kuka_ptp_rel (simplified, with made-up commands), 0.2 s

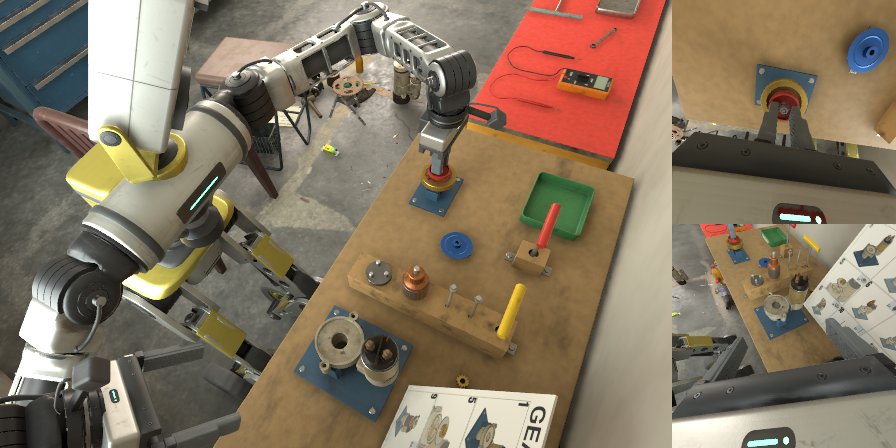R joints 12 64 38 135 -65 89 -22, 313 -243 216, 47 67 -58, 88 -40 25, 110. L joints 97 65 -83 105 -83 102 36, 418 312 91, 0 0 -100, -10 -99 0, 17. Torso joints 282. Base. Camera 559 -257 731, -34 46 -82, 88 46 -11

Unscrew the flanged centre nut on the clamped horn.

R: PTP_REL {A1 -0.02, A2 -0.04, A3 0.06, A4 0.01, A5 0.01, A6 0.04, A7 0.00}
L: PTP_REL {A1 -1.09, A2 -0.01, A3 1.45, A4 0.12, A5 -0.38, A6 0.49, A7 -23.74}
